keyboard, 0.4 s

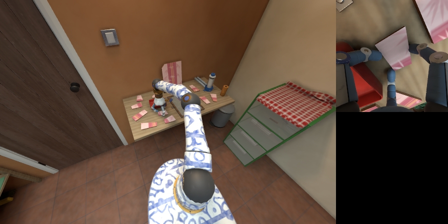R -59 691 634, 6 99 -14, -55 -8 -83, 53, tips 0 -29 133, 38 22 147, -26 13 132. Base. Camera 1499, 0 74 68, 100 0 0

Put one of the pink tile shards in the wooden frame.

> d2 r25 i5 e2 j1 x15
